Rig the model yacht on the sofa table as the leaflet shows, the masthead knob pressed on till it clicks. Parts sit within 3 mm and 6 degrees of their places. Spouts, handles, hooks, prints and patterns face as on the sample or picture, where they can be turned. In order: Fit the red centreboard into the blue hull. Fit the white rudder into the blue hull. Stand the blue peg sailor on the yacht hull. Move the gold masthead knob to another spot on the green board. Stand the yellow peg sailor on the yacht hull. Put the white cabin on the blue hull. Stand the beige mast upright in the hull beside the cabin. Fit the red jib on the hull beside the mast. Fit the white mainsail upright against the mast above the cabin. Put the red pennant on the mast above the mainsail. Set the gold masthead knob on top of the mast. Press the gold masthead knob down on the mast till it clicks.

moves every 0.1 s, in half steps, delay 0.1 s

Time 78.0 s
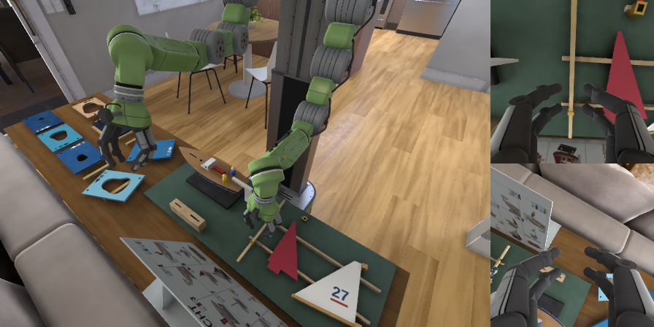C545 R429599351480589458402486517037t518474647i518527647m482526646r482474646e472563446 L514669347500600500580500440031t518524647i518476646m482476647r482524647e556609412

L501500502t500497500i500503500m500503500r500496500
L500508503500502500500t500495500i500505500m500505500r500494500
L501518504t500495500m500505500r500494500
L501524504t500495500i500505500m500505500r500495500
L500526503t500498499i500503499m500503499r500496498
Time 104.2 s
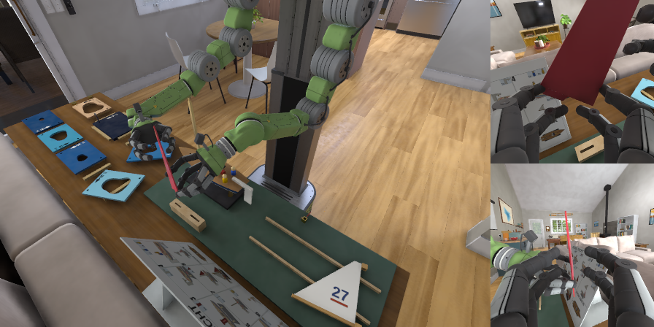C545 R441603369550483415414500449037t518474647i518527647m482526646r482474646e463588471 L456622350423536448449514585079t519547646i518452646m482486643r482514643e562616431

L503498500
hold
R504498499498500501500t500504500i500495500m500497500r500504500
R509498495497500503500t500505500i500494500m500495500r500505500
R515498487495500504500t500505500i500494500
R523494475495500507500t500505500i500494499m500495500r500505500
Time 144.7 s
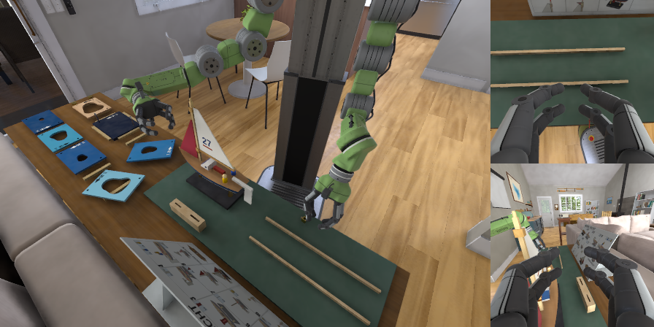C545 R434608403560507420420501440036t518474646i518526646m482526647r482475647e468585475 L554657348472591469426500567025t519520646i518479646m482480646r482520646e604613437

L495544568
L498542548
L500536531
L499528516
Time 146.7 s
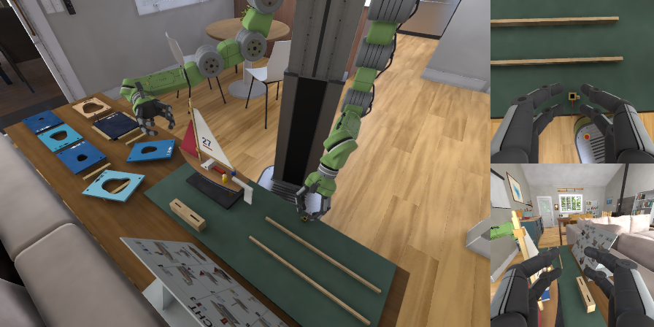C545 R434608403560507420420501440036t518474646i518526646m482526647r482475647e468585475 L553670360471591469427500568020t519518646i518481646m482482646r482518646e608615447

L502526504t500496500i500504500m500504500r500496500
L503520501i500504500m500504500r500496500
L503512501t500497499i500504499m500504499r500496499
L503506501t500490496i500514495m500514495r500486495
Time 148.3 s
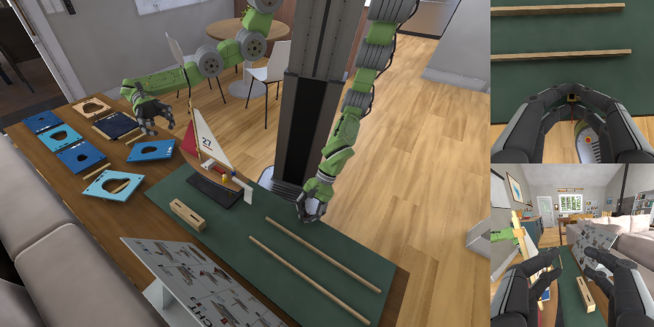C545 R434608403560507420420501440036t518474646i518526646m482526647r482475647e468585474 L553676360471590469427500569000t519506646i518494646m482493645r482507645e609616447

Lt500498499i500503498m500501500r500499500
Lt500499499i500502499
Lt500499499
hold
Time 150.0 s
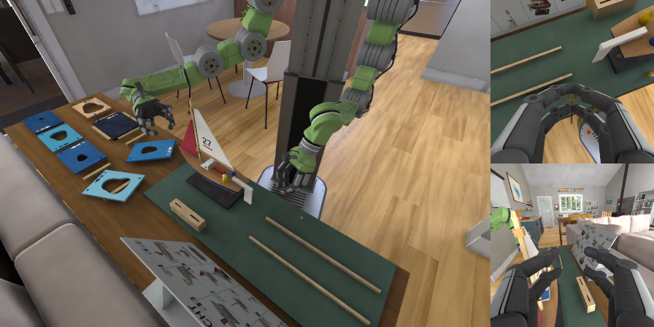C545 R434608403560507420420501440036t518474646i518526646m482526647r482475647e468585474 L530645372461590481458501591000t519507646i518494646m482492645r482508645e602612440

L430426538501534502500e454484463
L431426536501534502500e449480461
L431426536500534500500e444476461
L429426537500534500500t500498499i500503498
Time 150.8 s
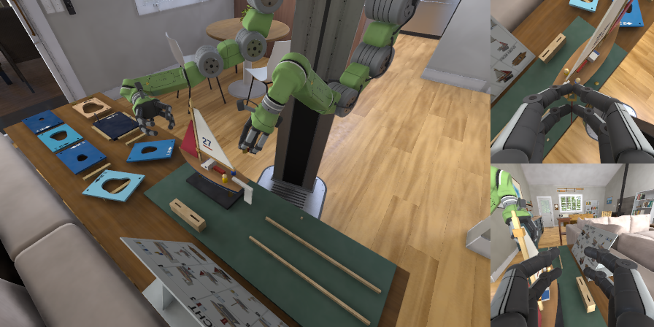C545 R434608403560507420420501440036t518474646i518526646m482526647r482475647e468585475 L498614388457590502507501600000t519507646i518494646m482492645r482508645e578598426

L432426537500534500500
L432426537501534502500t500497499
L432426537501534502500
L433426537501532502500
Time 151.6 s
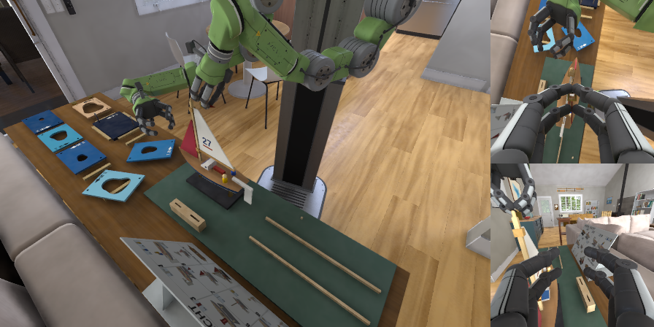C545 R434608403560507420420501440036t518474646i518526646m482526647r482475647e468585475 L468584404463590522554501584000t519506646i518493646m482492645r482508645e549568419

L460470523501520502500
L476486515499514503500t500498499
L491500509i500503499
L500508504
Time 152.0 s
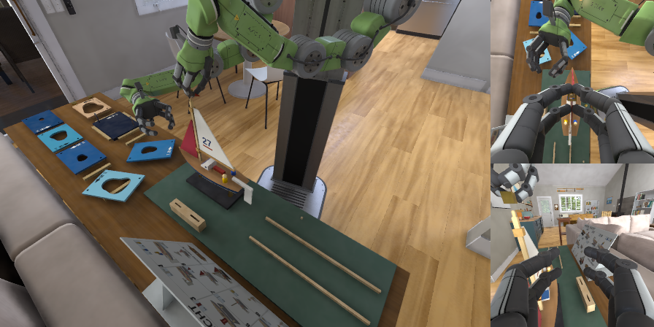C545 R434608403560507420420501440036t518474646i518526646m482526647r482475647e469586475 L461580408466590526563501578000t519506646i518493646m482492645r482508645e544562419

hold
L503502501
L503500501500500500500
hold
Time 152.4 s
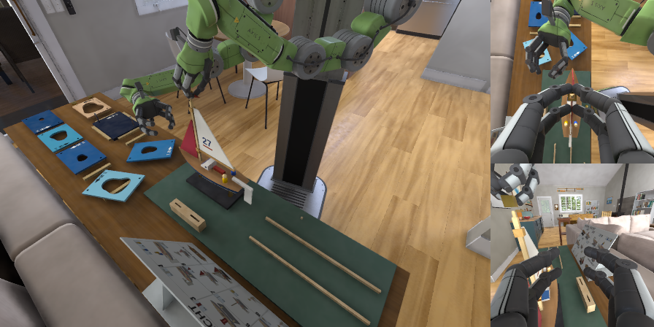C545 R434608403560507420420501440036t518474646i518526646m482526647r482475647e468585475 L461581408466590527563501578000t519506646i518493646m482492645r482508645e544563419

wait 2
L505498502
L507498501i500504498
hold
L505498502
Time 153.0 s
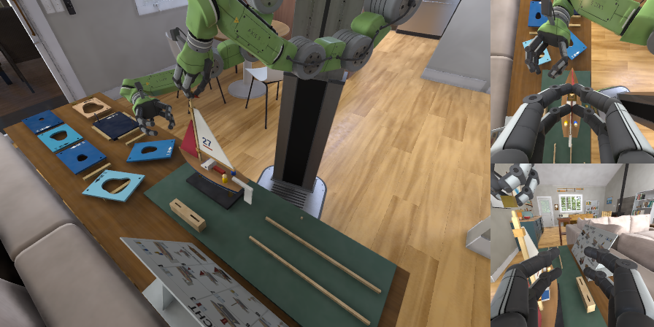C545 R434608403560507420420501440036t518474646i518526646m482526647r482475647e469585475 L461581408466590527563501578000t519506646i518493646m482492645r482508645e544563419

L504498503i500504499
hold
L504498503501500502500i500503499
L504500500505502504500
L506502499505502506500
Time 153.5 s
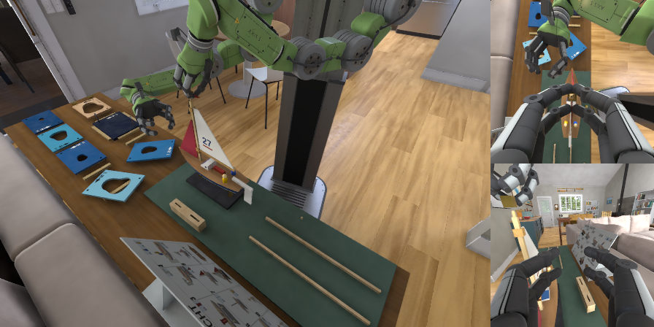C545 R434608403560507420420501440036t518474646i518526646m482526647r482475647e468585475 L461581408465589528563501578000t519506646i518493646m482492645r482508645e544564419

L506506499505502506500
L504508500505500506500
L504510500
L503510501
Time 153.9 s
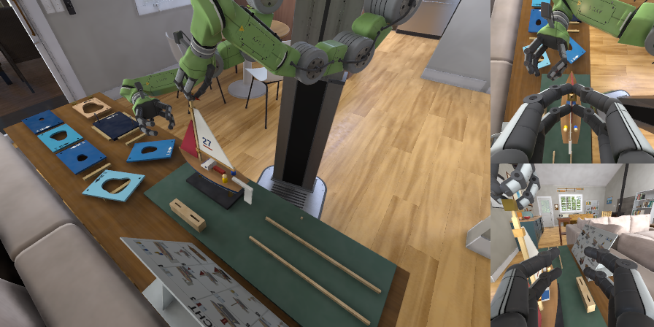C545 R434608403560507420420501440036t518474646i518526646m482526647r482475647e468585475 L461583408462587531563500577000t519506646i518493646m482492645r482508645e546567418

L503510501
L504510503
L504508503i500504498
L504508503
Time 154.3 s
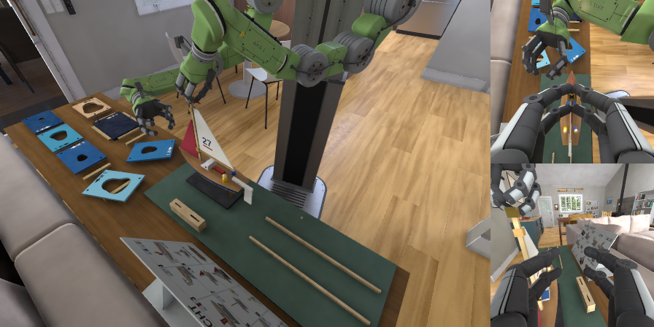C545 R434608403560507420420501440036t518474646i518526646m482526647r482475647e468585475 L461586408461587531563500577000t519506646i518494646m482492645r482508645e546568418

L503510501
L503510501i500503499
L503510501
L504510503
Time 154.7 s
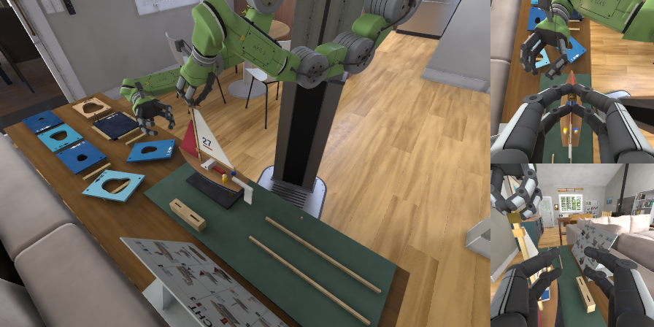C545 R434608403560507420420501440036t518474646i518526646m482526647r482475647e468585475 L461588408462587531563500577000t519507646i518493646m482492645r482508645e547570418

L504508503
hold
L504500500
hold
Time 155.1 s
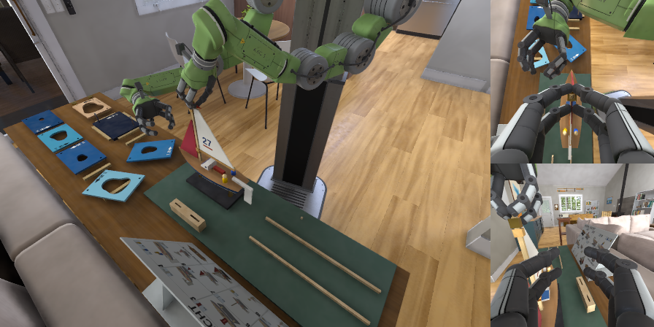C545 R434608403560507420420501440036t518474646i518526646m482526647r482475647e468585475 L461590408462587531563500577000t519507646i518493646m482492645r482508645e547571418

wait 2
L504500503t500501500i500500499m500499500r500501500
Lt500510501i500490501m500490501r500510501
L504500503t500520501i500480501m500481501r500519501
L503498501t500520500i500479501m500481501r500520501
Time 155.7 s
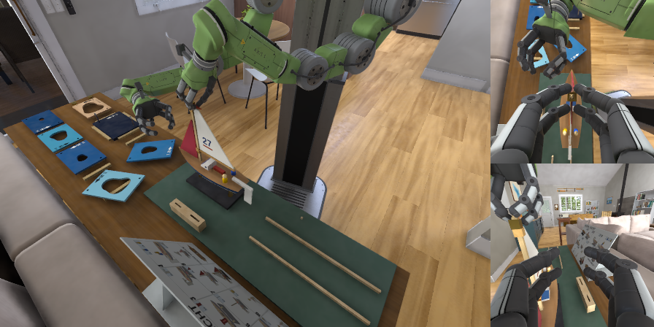C545 R434608403560507420420501440036t518474646i518526646m482526647r482475647e468585475 L461590408462587531563500577016t519517647i518485647m482484646r482516646e547571419

L503492501t500513500
L504484500
L505472502r500502500
L506464504
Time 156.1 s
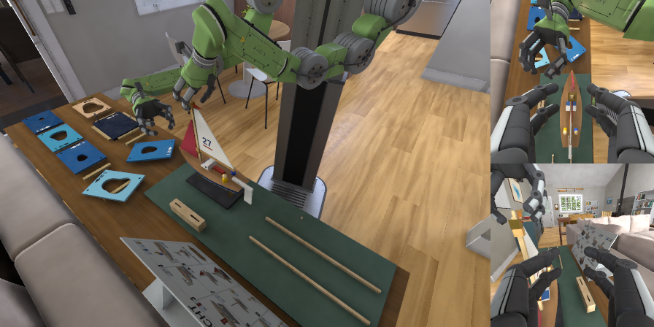C545 R434608403560507420420501440036t518474646i518526646m482526647r482475647e468585475 L461587408461587531563500577043t519529647i518471647m482471647r482529647e547569418

L511462508500494500500
L516466514500488500500
Re497496499 L527482522499480498500e511516517
L534500527501474497500
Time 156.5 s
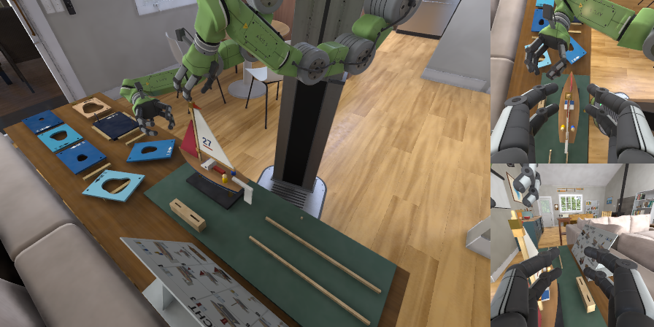C545 R434608403560507420420501440036t518474646i518526646m482526647r482475647e468585475 L464581410459587527556500583043t519530647i518471647m482471647r482529647e548569420

L541520531501468497500
L543536532500466496500
L546556533500466496500
L545570531501468497500
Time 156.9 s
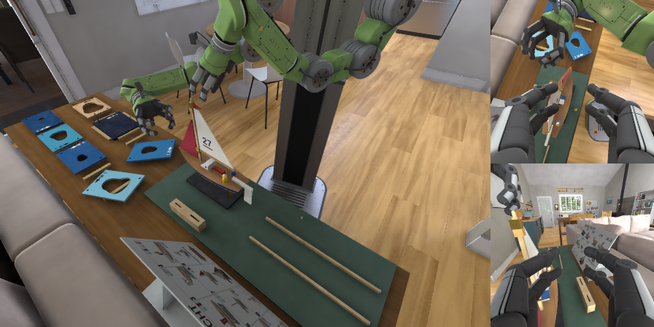C545 R434608403560507420420501440036t518474646i518526646m482526647r482475647e468585475 L472588417456588517534499594043t519530647i518471647m482471647r482529647e557580428

L544582529501470497500
L543590527499474498500
L541596524498474496500
L540600520500474496500
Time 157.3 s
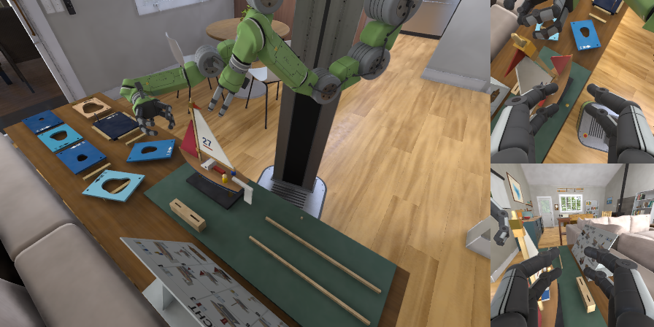C545 R434608403560507420420501440036t518474646i518526646m482526647r482475647e468585474 L481607422454589507513499599043t519530647i518471647m482471647r482529647e571595437

L537602515501474497500
L531602509499474498500
L527602500499474498500
L522602491499472498500
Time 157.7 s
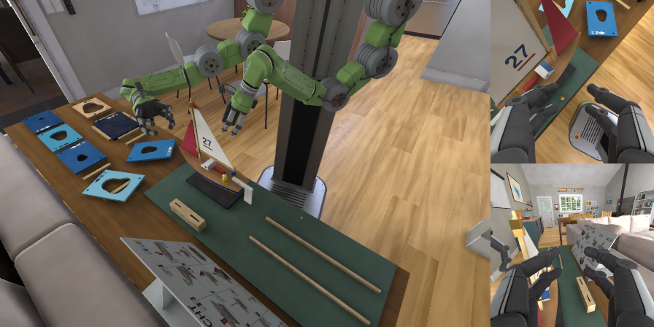C545 R434608403560507420420501440036t518474646i518526646m482526647r482475647e468585474 L488630423456590498494499600043t519530647i518471647m482471647r482529647e583606442

L518604482499472498500
L513602477499472498500
L510600475499476498500
L505594475500478500500
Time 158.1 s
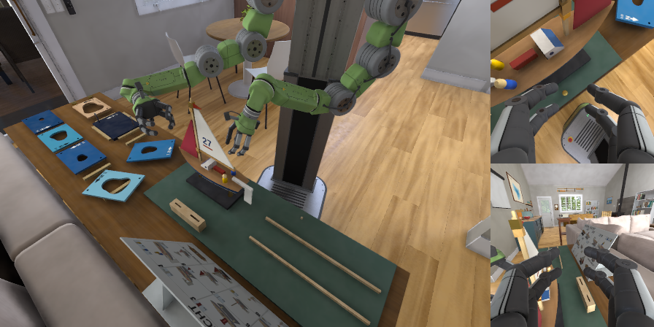C545 R434608403560507420420501440036t518474646i518526646m482526647r482475647e468585474 L490652418459591489474500597043t519530647i518471647m482471647r482529647e590610444

L498580479500482500500
L494562483500488500500
L495540489
L495524496
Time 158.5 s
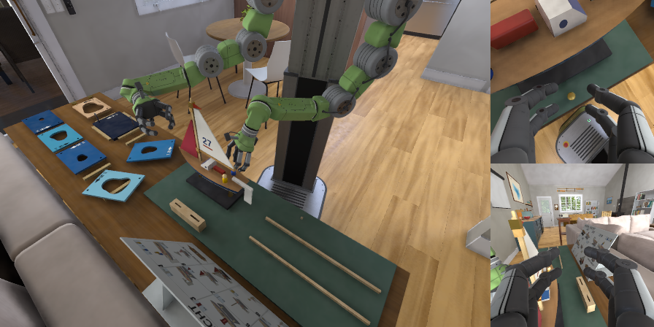C545 R434608403560507420420501440036t518474646i518526646m482526647r482475647e468585474 L489666414461591485465500594043t519530647i518471647m482471647r482529647e589612443

L497510499
hold
hold
hold
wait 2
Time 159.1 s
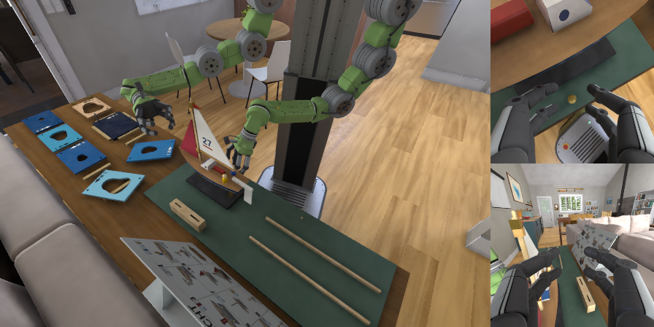C545 R434608403560507420420501440036t518474646i518526646m482526647r482475647e468585474 L489668414460591485465500594043t519530647i518471647m482471647r482529647e588612443

L500498500
hold
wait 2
Re495490498 L498508501500498500500t500495500i500505500m500505500r500495500e496488500
L496518500
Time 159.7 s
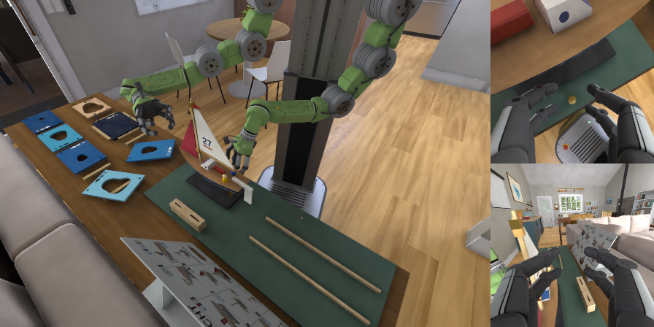C545 R434608403560507420420501440036t518474646i518526646m482526647r482475647e468584474 L488668414461591485465500594041t519528647i518471647m482472647r482529647e588611443

L493522499t500494500i500505500m500505500r500495500
L495524498t500498500i500502500m500501500r500498500
L494516496t500495498i500507498m500506498r500494498
L497512499t500498500i500503500m500502500r500498500
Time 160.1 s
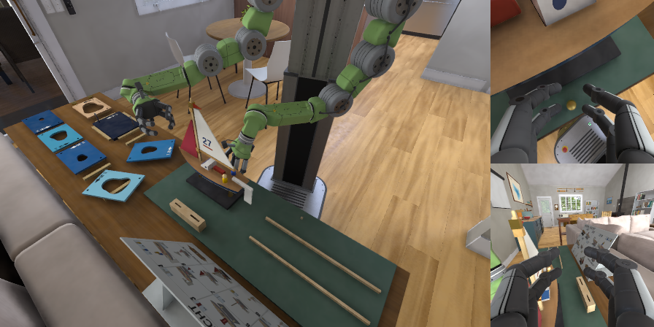C545 R434608403560507420420501440036t518474646i518526646m482526647r482475647e468584474 L486673413461591485464500593030t519523646i518477646m482477646r482523646e585610442

Lt500497499i500505499m500504499r500496499
Lt500493498i500510497m500510497r500490497
Lt500501501i500499501m500500501r500500501
Lt500503501i500496501
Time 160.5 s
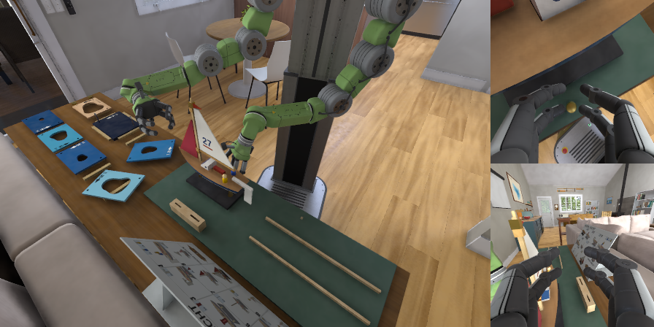C545 R434608403560507420420501440036t518474646i518526646m482526647r482475647e468584474 L486674413461591485464500593017t519517645i518484645m482484645r482516645e585610442

Lt500503502i500497502m500496502r500504502
L500500500t500496500i500504500m500504500r500496500
L500502500t500495500i500504500m500505500r500495500
Lt500495500i500505500m500505500r500495500
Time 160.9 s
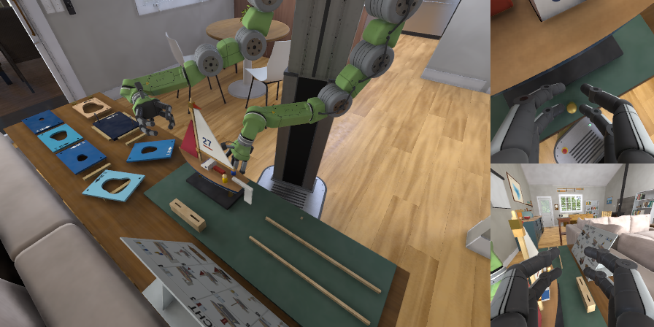C545 R434608403560507420420501440036t518474646i518526646m482526647r482475647e468584474 L486674413461591485464500593018t519517646i518483646m482483646r482517646e585610442

L503500501t500495500i500504500m500504500r500496500
Lt500495500i500505500m500499500r500501500
Lt500495500i500505500m500499500r500501500
Lt500495500i500505500
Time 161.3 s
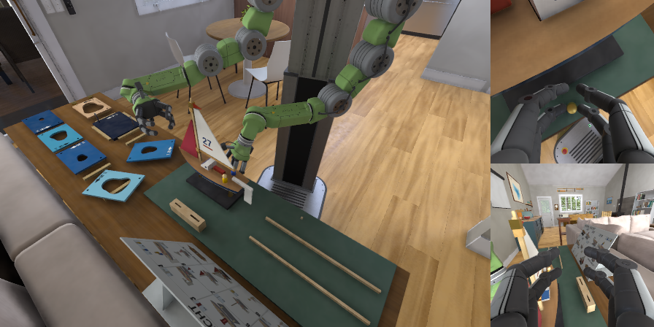C545 R434608403560507420420501440036t518474646i518526646m482526647r482475647e468584474 L486674413461591485464500593007t519511647i518488646m482483647r482517647e585610442

Lt500495500i500505500
Lt500495500i500505500
Lt500498500i500503500m500501500r500499500
Lt500496498i500506497m500508498r500492498
Lt500497500i500504500m500503500r500497500
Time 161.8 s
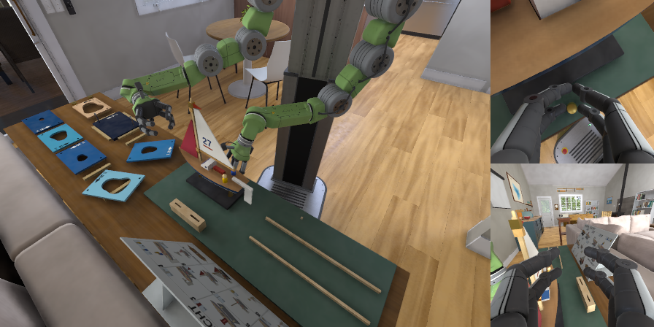C545 R434608403560507420420501440036t518474646i518526646m482526647r482475647e468584474 L486675413461591485464500593000t519506647i518493646m482484647r482516647e585610442

Lt500498499i500503499m500502499r500498499
Lt500496498i500506498m500505498r500495498
Li500506497
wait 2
L503494501
L508488503
L509472504
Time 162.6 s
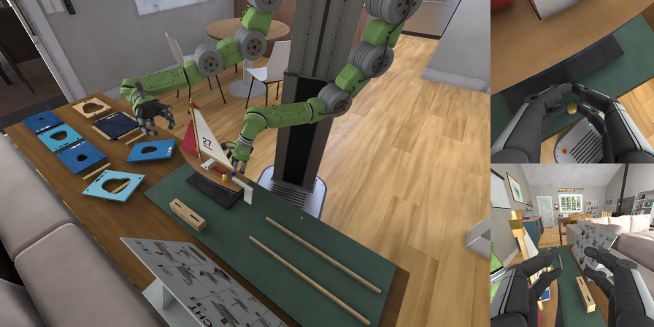C545 R434608403560507420420501440036t518474646i518526646m482526647r482475647e468584474 L486674413461591485464500593000t519506647i518494647m482484647r482516647e585610442

L509456504t500497498
L505438504
L497422504i500504497
L489408501t500497499i500504498
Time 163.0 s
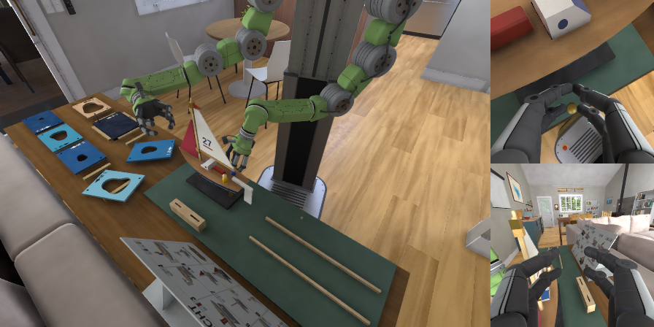C545 R434608403560507420420501440036t518474646i518526646m482526647r482475647e468584474 L487663414460591485465500593000t519506646i518494647m482484647r482516647e586609443

L479400499500500500500
L474398498
L471396497
L472396499500500500500
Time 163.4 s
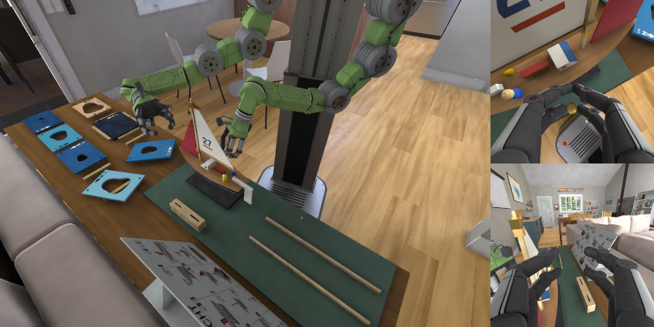C545 R434608403560507420420501440036t518474646i518526646m482526647r482475647e468584474 L482642414460590485464500593000t519506646i518493646m482484647r482516647e579603441

L475396499
L479396502
L479396504501500502500e452458489
L480394506e449458493
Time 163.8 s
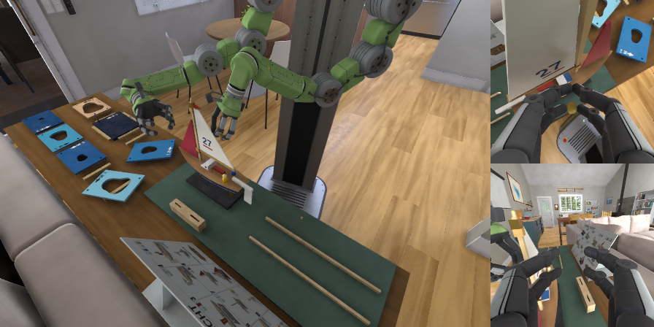C545 R434608403560507420420501440036t518474646i518526646m482526647r482475647e468584474 L476620414460590485464500593000t519506646i518493646m482484647r482516647e569595439

L480396506
L479396502500498500500
L474398498i500504498
L467402492
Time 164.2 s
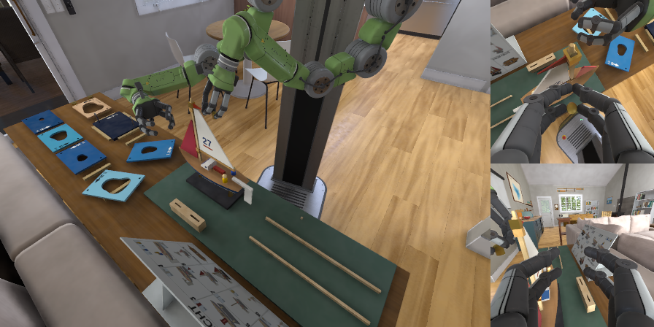C545 R434608403560507420420501440036t518474646i518526646m482526647r482475647e468584474 L471598414459590485464499593000t519506646i518493646m482484647r482516647e558582437

L459410485
L455426478499500503500
L457444477
L465466480t500498498
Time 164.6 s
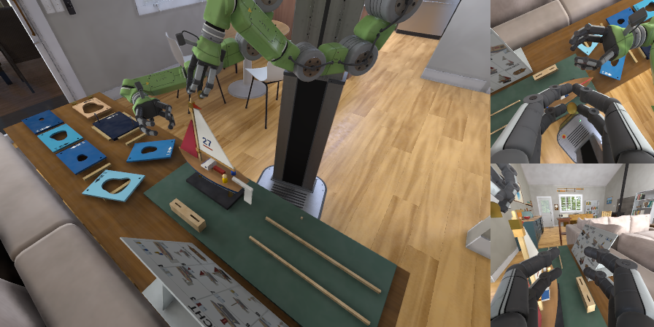C545 R434608403560507420420501440036t518474646i518526646m482526647r482475647e468584474 L462581410459590485464499593000t519506646i518493646m482484647r482516647e547568434

L477486485
L490502494
L499508498t500498499
L503508501
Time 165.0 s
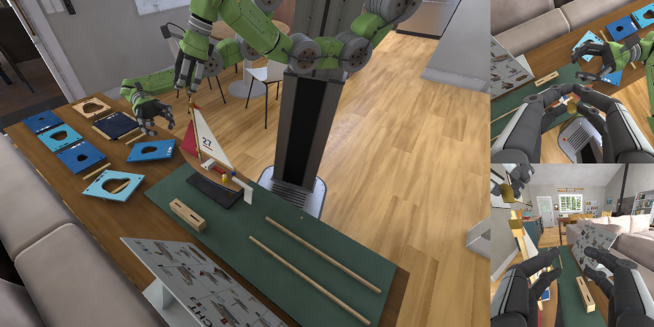C545 R434608403560507420420501440036t518474646i518526646m482526647r482475647e468584474 L456579408459590485464499593000t519507646i518494646m482484647r482516647e545565433

hold
hold
hold
hold
L505498502
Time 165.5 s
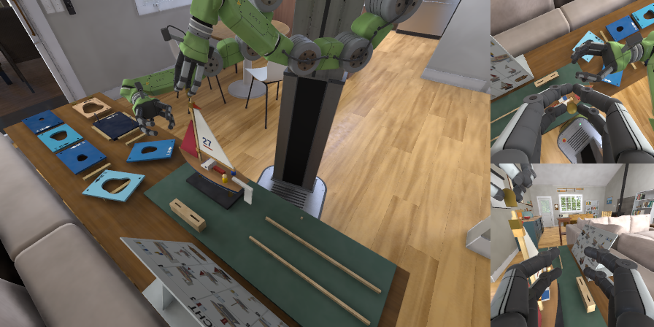C545 R434608403560507420420501440036t518474646i518526646m482526647r482475647e468584474 L456580407459590485464499593000t519507646i518494646m482484647r482516647e545566433

hold
L505498502
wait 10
L505498502501500502500
L505500502501500506500
